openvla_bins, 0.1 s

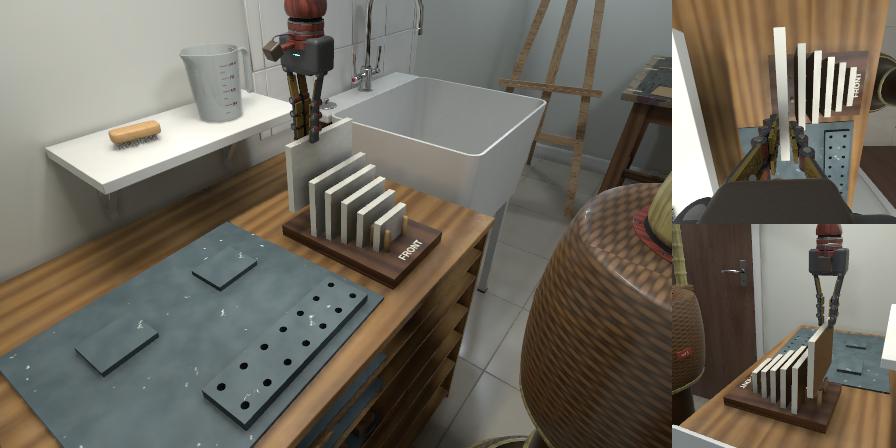R -55 -186 837, -1 82 58, 78 37 -50, 15. Base. Camera 1310, -1 -83 -56

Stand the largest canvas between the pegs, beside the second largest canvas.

129 128 129 128 128 128 16 128 128 128
